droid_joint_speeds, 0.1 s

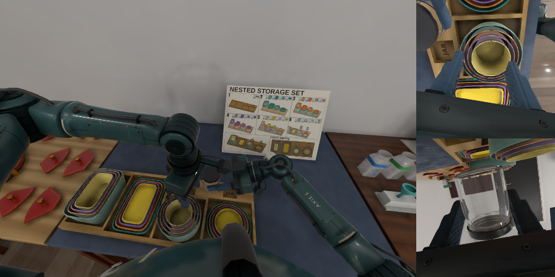R joints 25 20 -39 91 -85 65 -72, 414 41 130, -10 94 -33, -99 -11 -2, 54. L joints 85 35 -94 125 82 -86 -15, 330 88 180, 0 -2 -100, -96 27 0, 53. Torso joints 419. Base. Head 8 43. Camera 111 11 592, 72 10 -68, 14 -99 0

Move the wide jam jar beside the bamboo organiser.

[0.48, -0.73, -0.26, -1.31, 0.14, 0.31, -0.68, 0.61, -0.01, 0.05, 0.00, -0.14, 0.00, 0.03, -0.27, 0.29, 0.000, 0.000, 0.000, 0.00, 0.00, 0.00]
